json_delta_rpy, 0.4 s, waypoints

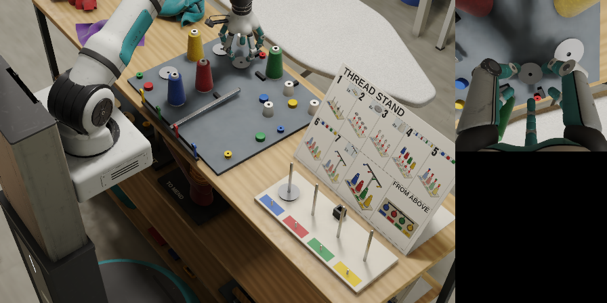R 691 226 909, 0 0 -100, 98 19 0, 68, tips 0 -42 147, 40 -13 147, 25 34 147, -24 34 147, -40 -13 147. Base. Camera -342 -1071 2259, 41 54 -74, 80 -61 0

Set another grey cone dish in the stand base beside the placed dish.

{"arm": {"position": {"x": -0.5, "y": -0.7, "z": -39.9}, "rotation": {"roll": 0.0, "pitch": 0.0, "yaw": -3.0}, "thumb": {"thumb_x": 0.0, "thumb_y": 0.2, "thumb_z": -0.1}, "index": {"index_x": -0.3, "index_y": -0.3, "index_z": -0.1}, "middle": {"middle_x": -0.3, "middle_y": -0.1, "middle_z": -0.1}, "ring": {"ring_x": 0.0, "ring_y": 0.1, "ring_z": -0.1}, "little": {"little_x": -0.1, "little_y": -0.1, "little_z": -0.1}}, "base": {"forward": 0.0, "left": -0.1, "turn_left": 0.0}}
